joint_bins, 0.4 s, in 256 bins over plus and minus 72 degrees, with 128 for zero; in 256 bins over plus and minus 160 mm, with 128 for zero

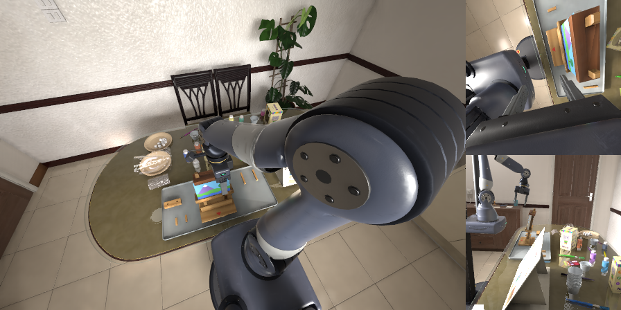R joints -18 6 113 3 71 -75, 292 89 345, -18 0 -98, 98 2 -18, 67. Torso joints 592. Base. Camera 13 131 852, 60 -19 -78, -29 -96 0

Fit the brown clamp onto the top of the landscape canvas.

128 127 129 128 129 128 156 128 128 128 128
